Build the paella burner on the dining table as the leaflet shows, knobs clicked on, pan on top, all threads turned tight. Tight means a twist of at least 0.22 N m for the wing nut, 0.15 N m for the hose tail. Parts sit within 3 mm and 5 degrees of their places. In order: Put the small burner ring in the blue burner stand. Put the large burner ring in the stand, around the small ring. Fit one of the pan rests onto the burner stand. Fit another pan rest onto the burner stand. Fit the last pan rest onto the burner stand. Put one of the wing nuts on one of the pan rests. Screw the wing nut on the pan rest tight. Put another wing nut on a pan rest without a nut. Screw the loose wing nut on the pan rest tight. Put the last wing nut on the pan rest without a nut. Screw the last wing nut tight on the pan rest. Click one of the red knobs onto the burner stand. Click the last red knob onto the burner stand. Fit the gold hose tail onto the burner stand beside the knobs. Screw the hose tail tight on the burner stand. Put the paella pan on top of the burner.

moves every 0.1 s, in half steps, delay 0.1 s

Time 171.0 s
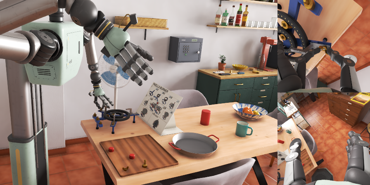C517 R511542438579561502488519403126t500425645i523574647m500574647r477574647e392524407 L439676702519597486435523573017t500518645i523398629m500483647r477398629e414532694

L497498499522608485500t500499501
L497498499522608485500
L497500499524608484500t500499500
L497500499524606484500
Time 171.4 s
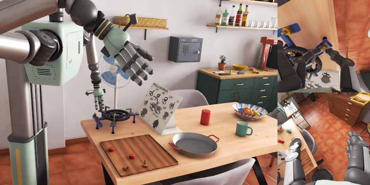C517 R511542438579561502488519403126t500425645i523574647m500574647r477574647e392524407 L439676702519597486502514599017t500518646i523398629m500484646r477398629e416531694

L497496499520596486500t500500499m500501500
L497480499508546493500t500502499m500499500
L498468501496488501500m500498500
L498474501488438509500m500498500
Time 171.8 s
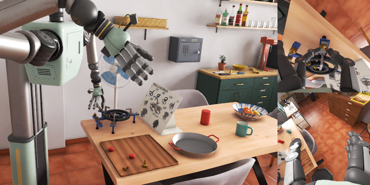C517 R511542438579561502488519403126t500425645i523574647m500574647r477574647e392524407 L438673702519597486545504589018t500519645i523398629m500483646r477398629e417528694

L499490498482408513500e478494498
L499496498478394515500
L499498498478392515500
L498500501478394515500
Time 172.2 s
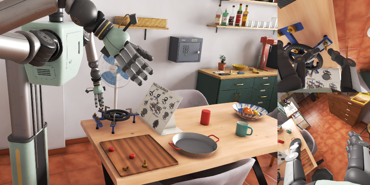C517 R511542438579561502488519403126t500425645i523574647m500574647r477574647e392524407 L438671701519597486482517597020t500520645i523398629m500482646r477398629e413527694

L498500501478392515500
L498498501478392515500e476506498
L499498498477394513500
L497498499477394513500
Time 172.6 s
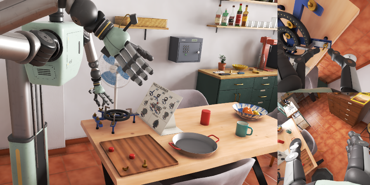C517 R511542438579561502488519403126t500425645i523574647m500574647r477574647e392524407 L439671702520597487416524549020t500520645i523398629m500482646r477398629e410528693

L496498500478394515500t500499500m500501500
L500498500476392516500t500497500i500500501m500504499r500500501
L500500500476392516500t500489496i500502502m500517493r500502502
L498500501478394515500t500498500i500500501m500501500r500500501e471512496
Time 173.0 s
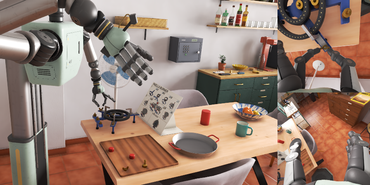C517 R511542438579561502488519403126t500425645i523574647m500574647r477574647e392524407 L439671702520597486406515469016t500518645i523397629m500484646r477397629e405529693

L498498501478394515500t500493498i500502502m500509497r500502502
L497498499478392515500t500503502i500499499m500493504r500499499
L497502499480404514500
L499516498490454506500
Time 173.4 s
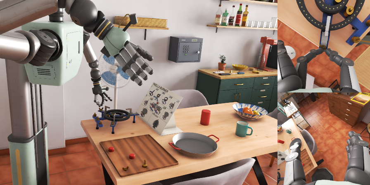C517 R511542438579561502488519403126t500425645i523574647m500574647r477574647e392524407 L438671702520597486457496410007t500514644i523398630m500489645r477398630e399531692

L502530499502506499500
L502524499506518498500
L500508500t500501500m500499500
Lt500501500
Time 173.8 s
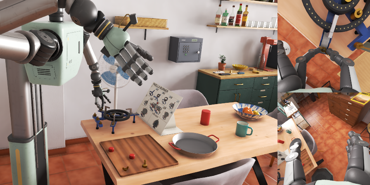C517 R511542438579561502488519403126t500425645i523574647m500574647r477574647e391524407 L439676701519597486460495408014t500517645i523398629m500485647r477398629e402535693

hold
hold
hold
L498500501509540495500
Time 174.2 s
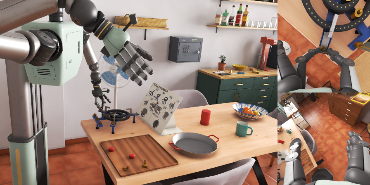C517 R511542438579561502488519403126t500425645i523574647m500574647r477574647e392524407 L439676701519597487460495408016t500518645i523397629m500484647r477397629e402535693

L497500499515578488500
L497498499518590487500
L498498501519588488500
L498500501517576489500
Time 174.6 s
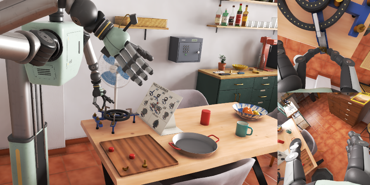C517 R511542438579561502488519403126t500425645i523574647m500574647r477574647e391524407 L439676701520597486419508442017t500518645i523397629m500484647r477397629e405534694

L498500501514564491500t500499499
L498500501512558491500m500501499e504500500
L500500500512556491500
L500498500512556491500
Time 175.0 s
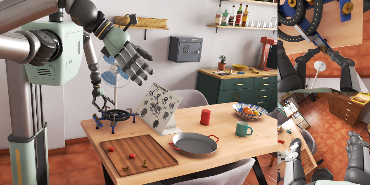C517 R511542438579561502488519403126t500425645i523574647m500574647r477574647e392524407 L438676702520597486402518489017t500518645i523397629m500483647r477397629e408533694

L498498501512556493500t500499500
L500500500512556493500
L499500498512556491500t500498499i500501501m500505498r500501501
L499498498512556491500t500494498i500504504m500511496r500504504
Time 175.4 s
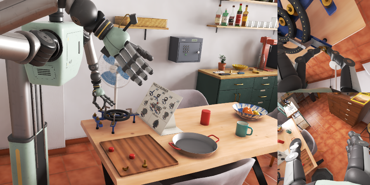C517 R511542438579561502488519403126t500425645i523574647m500574647r477574647e392524407 L439676702519597486408523531017t500518645i523397629m500483646r477397629e411532694

L497498499512556491500t500490496i500506505m500516493r500506505
L497498499512556491500i500506505m500515494r500506505
L497498499512556493500t500490496i500506505m500515494r500506505
L497498499512556493500t500491497i500506505m500514495r500506505
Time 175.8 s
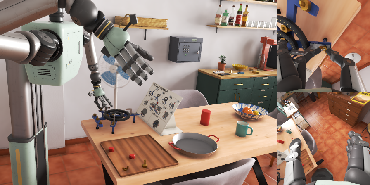C517 R511542438579561502488519403126t500425645i523574647m500574647r477574647e392524407 L439676702520597486431524568013t500517644i523403634m500485646r477403634e413532694

L497498499512554491500i500507505r500507505
L497498499509542495500t500492497
L497498499505528496500t500492497m500513495
L497498499505520496500t500493498i500504502m500511496r500504502
